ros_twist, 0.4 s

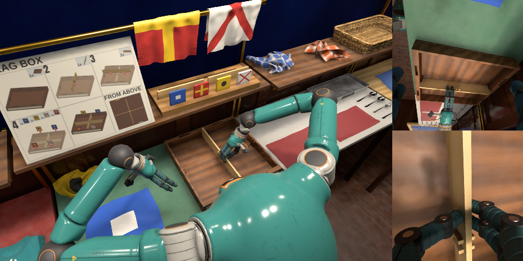R 412 -178 844, 1 35 -94, 1 94 35, 0, tips 0 -1 141, 12 17 149, -12 17 149. L 360 177 1024, 15 -49 -86, 98 21 5, 126, tips 0 75 145, 12 -74 147, -12 -74 147. Base. Camera -167 324 1795, 61 -34 -71, -48 -88 2

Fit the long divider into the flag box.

right_twist: {linear: {x: 0.000, y: 0.000, z: -0.020}, angular: {x: 0.00, y: 0.00, z: 0.00}}
right_gripper: {position: 0.000}
right_thumb: {thumb_x: 0.000, thumb_y: 0.000, thumb_z: 0.000}
right_index: {index_x: 0.000, index_y: 0.000, index_z: 0.000}
right_middle: {middle_x: 0.000, middle_y: 0.000, middle_z: 0.000}
left_twist: {linear: {x: 0.000, y: 0.000, z: 0.000}, angular: {x: 0.00, y: 0.00, z: 0.00}}
left_gripper: {position: 0.126}
left_thumb: {thumb_x: 0.000, thumb_y: 0.000, thumb_z: 0.000}
left_index: {index_x: 0.000, index_y: 0.000, index_z: 0.000}
left_middle: {middle_x: 0.000, middle_y: 0.000, middle_z: 0.000}
cmd_vel: {linear: {x: 0.000, y: 0.000}, angular: {z: 0.000}}
